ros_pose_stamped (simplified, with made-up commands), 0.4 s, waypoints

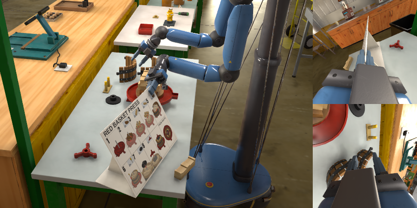R 580 -108 926, 61 13 -78, 77 12 62, 46. L 428 365 1006, 15 96 -23, 83 -25 -50, 7. Base. Camera 225 1673 1761, 11 -84 -53, -99 -15 3
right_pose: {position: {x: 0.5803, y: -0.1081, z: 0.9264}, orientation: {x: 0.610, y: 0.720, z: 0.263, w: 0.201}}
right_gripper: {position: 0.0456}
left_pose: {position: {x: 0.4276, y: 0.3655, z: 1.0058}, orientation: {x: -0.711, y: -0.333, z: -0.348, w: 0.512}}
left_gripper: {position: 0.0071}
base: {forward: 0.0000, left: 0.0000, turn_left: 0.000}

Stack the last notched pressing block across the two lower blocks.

right_pose: {position: {x: 0.5801, y: -0.1083, z: 0.9265}, orientation: {x: 0.610, y: 0.720, z: 0.263, w: 0.201}}
left_pose: {position: {x: 0.4506, y: 0.3152, z: 1.0068}, orientation: {x: -0.697, y: -0.354, z: -0.333, w: 0.527}}
left_gripper: {position: 0.0001}
